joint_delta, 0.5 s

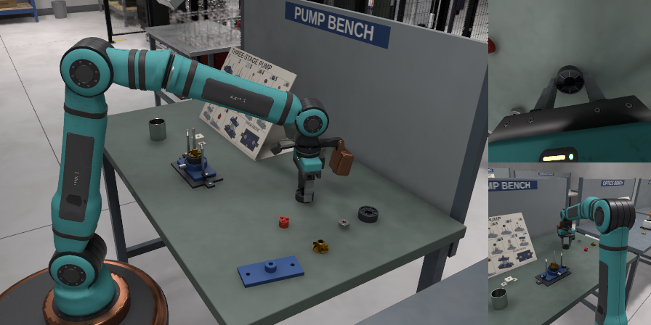R joints 33 8 101 0 71 -8, 611 -363 21, 0 0 -100, 42 91 0, 49. Camera -152 -1163 694, 51 72 -47, 82 -57 0

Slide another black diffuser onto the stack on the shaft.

R490468496500532525490
